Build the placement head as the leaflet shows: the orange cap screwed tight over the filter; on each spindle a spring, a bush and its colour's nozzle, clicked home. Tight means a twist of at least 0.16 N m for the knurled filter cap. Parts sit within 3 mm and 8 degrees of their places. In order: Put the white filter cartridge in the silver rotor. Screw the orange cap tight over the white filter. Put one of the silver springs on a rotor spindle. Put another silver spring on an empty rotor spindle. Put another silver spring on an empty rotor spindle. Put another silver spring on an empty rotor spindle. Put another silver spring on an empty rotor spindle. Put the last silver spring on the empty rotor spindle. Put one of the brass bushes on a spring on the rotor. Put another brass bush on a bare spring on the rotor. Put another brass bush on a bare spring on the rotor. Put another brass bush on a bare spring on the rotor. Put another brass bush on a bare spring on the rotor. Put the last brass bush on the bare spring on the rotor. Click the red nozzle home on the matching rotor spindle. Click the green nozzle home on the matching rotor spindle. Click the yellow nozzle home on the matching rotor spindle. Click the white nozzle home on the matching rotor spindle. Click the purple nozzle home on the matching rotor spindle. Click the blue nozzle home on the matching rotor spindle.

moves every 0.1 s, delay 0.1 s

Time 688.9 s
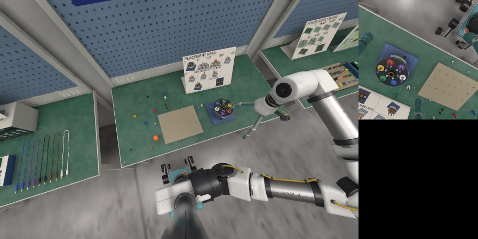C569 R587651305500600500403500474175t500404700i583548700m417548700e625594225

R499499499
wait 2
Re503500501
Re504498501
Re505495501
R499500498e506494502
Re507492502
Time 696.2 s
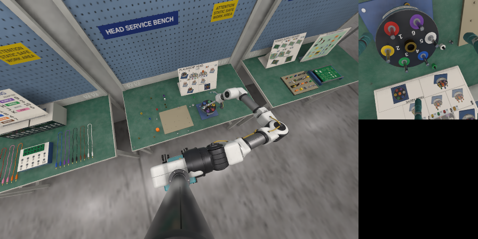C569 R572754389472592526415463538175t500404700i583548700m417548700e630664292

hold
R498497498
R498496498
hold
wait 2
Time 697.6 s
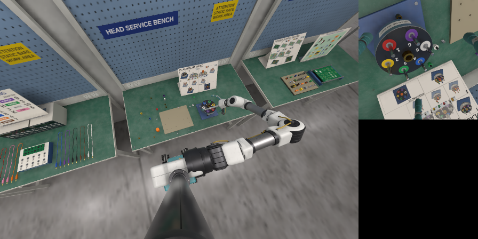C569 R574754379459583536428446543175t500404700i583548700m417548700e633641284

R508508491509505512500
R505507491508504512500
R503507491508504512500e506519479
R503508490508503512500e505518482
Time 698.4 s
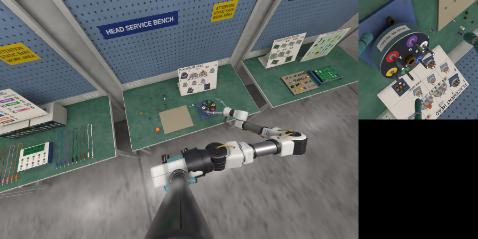C569 R576758375441562553450421536175t500404700i583548700m417548700e636650273

R505512490513503518500e496513524
R505513490513503518500
R503515493512503517500
R500516496510502514500
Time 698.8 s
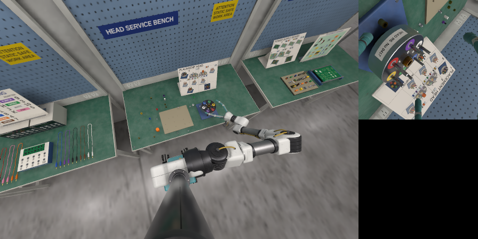C569 R577761373432540561469408526175t500404700i583548700m417548700e635655277

R498513499508502510500
R498508499
R498503499
hold
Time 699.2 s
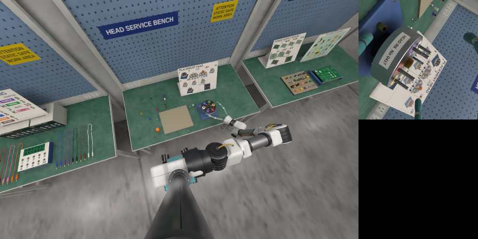C569 R577765372429525566482403517175t500404700i583548700m417548700e632661288

hold
hold
R493499505
R488500510500499500500
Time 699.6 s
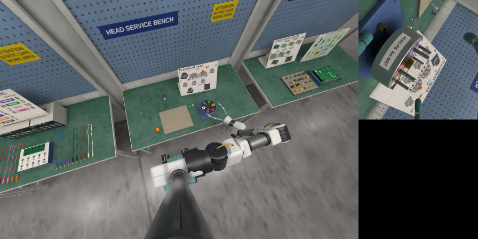C569 R576766372429524566482403516175t500404700i583548700m417548700e632662289

R484500514
R485500514e495509509
R485499512e497508505
R486499508
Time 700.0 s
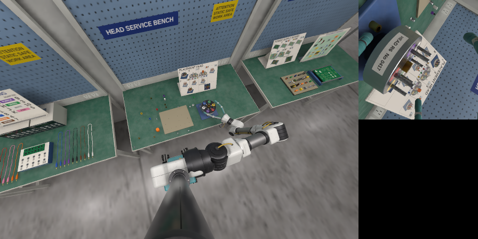C569 R572766377429524566482403516175t500404700i583548700m417548700e631664291

R487499502
R487499497
R488499492
R488499489
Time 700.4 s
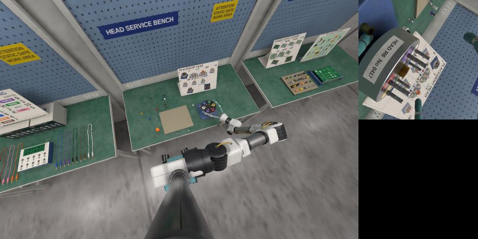C569 R568766378429524566482403516175t500404700i583548700m417548700e630665291

R488498489
R488498489
R488498489
R488499489
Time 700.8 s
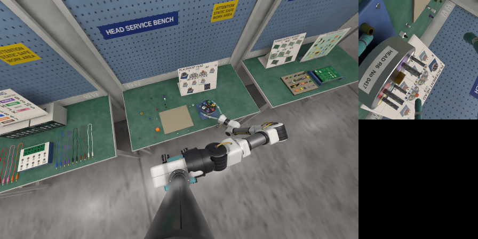C569 R564766374429524566482403516175t500404700i583548700m417548700e631664291

R488499489
R489499490
R493498494
R499498497
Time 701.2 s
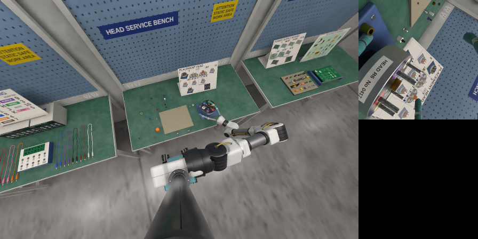C569 R561766372429524566482403516175t500404700i583548700m417548700e631664290

R507496495
R513494490
R518491485
R519490483
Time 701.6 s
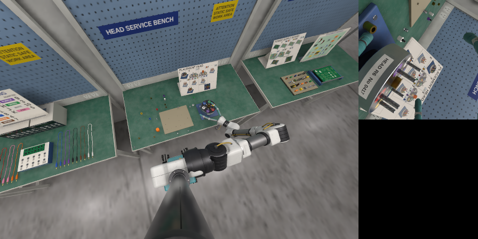C569 R564765369429524566482403516175t500404700i583548700m417548700e632662288

R514491487
hold
hold
hold
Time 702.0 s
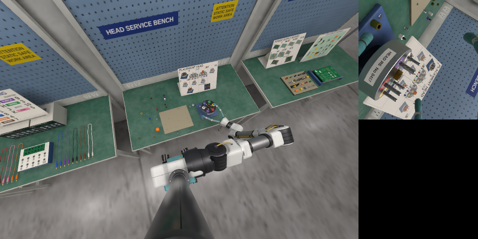C569 R568763367429524566482403516175t500404700i583548700m417548700e633660285

hold
R501490497
R503479495
R507464492
R509454490
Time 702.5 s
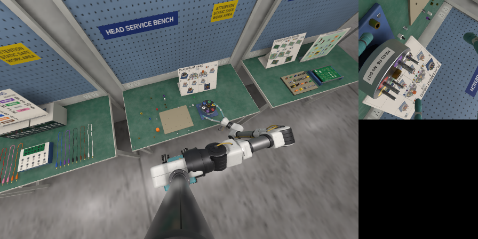C569 R569760366429524566482403517175t500404700i583548700m417548700e634656281

R510448489
R509450489
R506464492
hold
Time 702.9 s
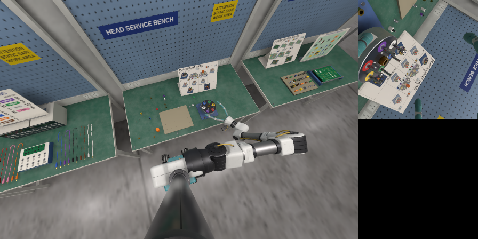C569 R572746363429525566482403517175t500404700i583548700m417548700e636647272

R500492498
hold
hold
R499499500
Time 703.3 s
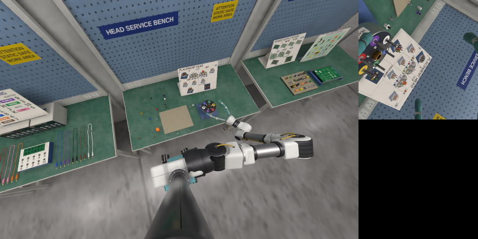C569 R573741362429524566482403517175t500404700i583548700m417548700e636644268

hold
hold
R499500500
R498500500
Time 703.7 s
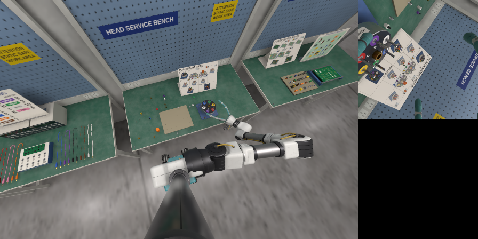C569 R573741362429524566482403516175t500404700i583548700m417548700e636644269

hold
hold
R499499500
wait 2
B500504505
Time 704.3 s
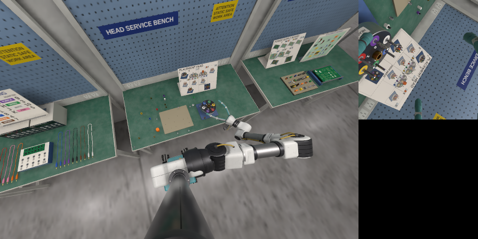C569 R573742363429524566482403516175t500404700i583548700m417548700e636645269

B501515519
B501531538
B500543551
B500546555
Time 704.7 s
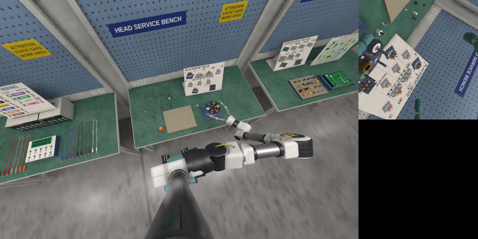C569 R568743362428524566483403516175t500404700i583548700m417548700e633644265

B500539548
B501525533
B502511517
B510508516
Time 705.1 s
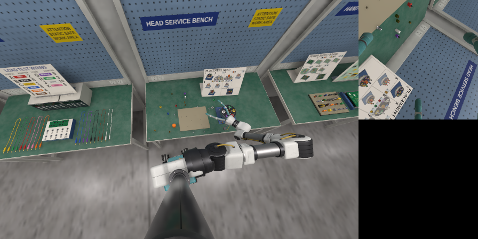C569 R576740364429525566481403516175t500404700i583548700m417548700e642645270

B521516529
B531529544
B536537552
B536538551
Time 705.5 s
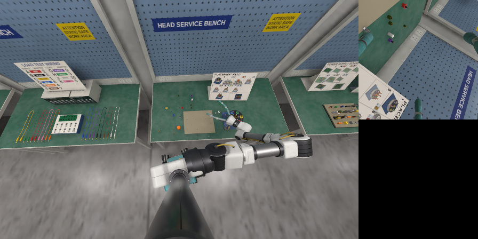C569 R570743362428524566483403517175t500404700i583548700m417548700e631644267

R490494496 B530530541
B518517525
hold
hold
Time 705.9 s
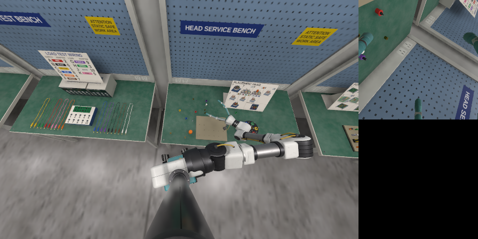C569 R575741362429525566481403516175t500404700i583548700m417548700e642644267

hold
hold
hold
hold
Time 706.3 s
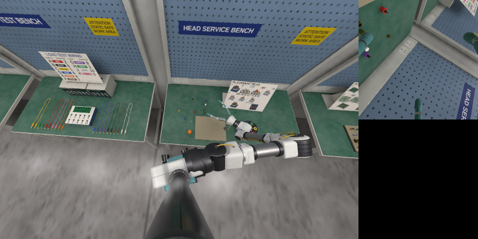C569 R573742363428524566483403517175t500404700i583548700m417548700e635645269

hold
hold
hold
hold
